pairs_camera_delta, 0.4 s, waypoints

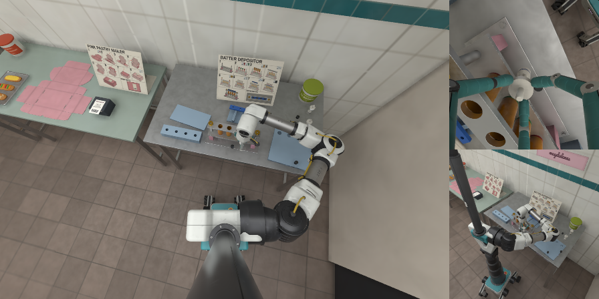R 106 -41 1052, 3 21 98, -95 32 -4, 30, tips 0 -24 199, 14 9 197, -20 12 199. Base. Head 0 69. Camera 1096, 0 -36 -93

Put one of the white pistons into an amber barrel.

position x=-15 y=-49 z=-92 rotation rx=-5.8 ry=-0.9 rz=+0.3 grip=-15 thumb thumb_x=+0 thumb_y=+11 thumb_z=-3 index index_x=-7 index_y=-5 index_z=-2 middle middle_x=+12 middle_y=-12 middle_z=-5 | base forward=+0 left=+0 turn_left=+0.0
